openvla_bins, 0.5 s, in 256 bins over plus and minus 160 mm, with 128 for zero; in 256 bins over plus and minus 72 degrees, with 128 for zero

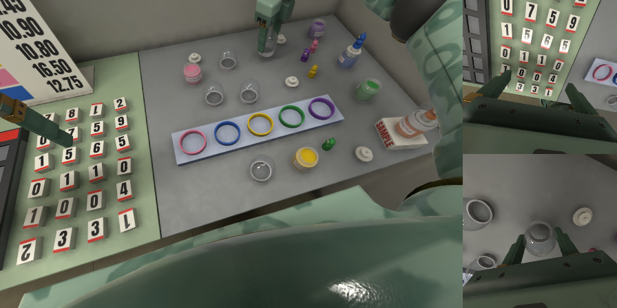R 113 -346 523, 0 40 92, 65 -70 30, 58. L -315 -7 253, 0 39 92, 96 -27 11, 110. Base. Camera 1192, 0 -40 -92

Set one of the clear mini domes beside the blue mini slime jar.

201 119 83 128 118 105 112 128 128 128 128 128 128 255 128 128 128
